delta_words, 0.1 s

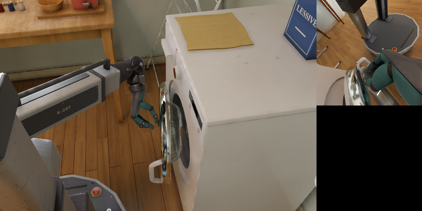R -31 801 675, 73 58 -36, -67 51 -54, 12, tips 15 34 122, 21 61 122, 4 61 123, -12 62 120, -28 63 108. Camera 1414, -1 72 69, 100 2 0

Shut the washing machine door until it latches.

R right 18 near 2 ccw 1 tipright 1 open 1t501500500i500500500m500500500r500501500
